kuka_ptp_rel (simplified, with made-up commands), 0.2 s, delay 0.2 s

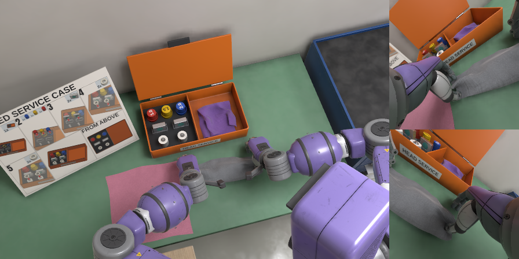R joints 83 37 -96 117 26 -83 96, 446 -78 17, 0 0 -100, 99 -14 0, 47, tips 15 16 124, 23 77 126, 6 77 125, -10 40 66. L joints 99 47 -114 114 29 -55 86, 473 134 16, 0 0 -100, -99 14 0, 35, tips 16 -25 123, 21 -74 125, 4 -76 124, -12 -75 122. Torso joints 494. Base. Camera 69 255 1300, 39 -13 -91, -38 -93 -3

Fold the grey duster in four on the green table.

R: PTP_REL {A1 0.08, A2 -0.02, A3 0.12, A4 -0.38, A5 0.16, A6 0.29, A7 -0.27}
R: GRIP(46.4)
L: PTP_REL {A1 0.05, A2 -0.28, A3 0.12, A4 -0.65, A5 0.39, A6 0.31, A7 -0.34}
L: GRIP(29.8)
L: SET_thumb({thumb_x -0.4, thumb_y 1.0, thumb_z 0.0})
L: SET_index({index_x 0.0, index_y 1.0, index_z 0.0})
L: SET_ring({ring_x 0.0, ring_y 2.8, ring_z 0.0})
